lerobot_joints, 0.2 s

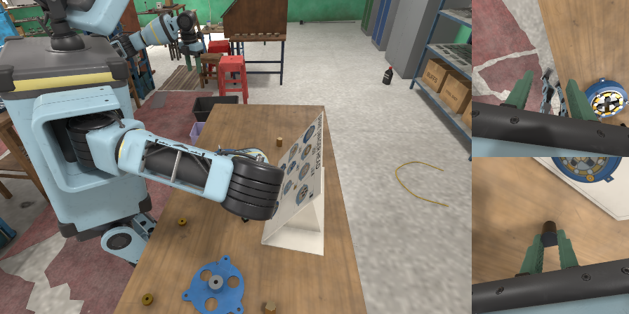R joints 91 55 -123 119 -115 59 71, 320 -276 41, 1 0 -100, 1 -100 0, 21. L joints 88 59 -65 95 87 -107 57, 460 378 318, -1 0 -100, 38 -93 0, 50. Torso joints 516. Base. Camera 41 -794 745, 36 70 -62, 87 -50 -6
{"right_j1.pos": 91.3, "right_j2.pos": 55.4, "right_j3.pos": -123.2, "right_j4.pos": 119.0, "right_j5.pos": -115.0, "right_j6.pos": 59.2, "right_j7.pos": 71.3, "right_grip.pos": 19, "left_j1.pos": 88.2, "left_j2.pos": 58.5, "left_j3.pos": -64.8, "left_j4.pos": 94.9, "left_j5.pos": 86.6, "left_j6.pos": -107.5, "left_j7.pos": 57.1, "left_grip.pos": 46, "t1.pos": 515.9, "forward.pos": 0.0, "left.pos": 0.0, "turn_left.pos": 0.0}

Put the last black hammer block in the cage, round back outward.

{"right_j1.pos": 93.2, "right_j2.pos": 56.7, "right_j3.pos": -122.3, "right_j4.pos": 121.2, "right_j5.pos": -113.4, "right_j6.pos": 61.3, "right_j7.pos": 70.8, "right_grip.pos": 0, "left_j1.pos": 88.1, "left_j2.pos": 58.5, "left_j3.pos": -64.8, "left_j4.pos": 94.9, "left_j5.pos": 86.6, "left_j6.pos": -107.4, "left_j7.pos": 57.1, "left_grip.pos": 46, "t1.pos": 515.9, "forward.pos": 0.0, "left.pos": -0.1, "turn_left.pos": 0.0}
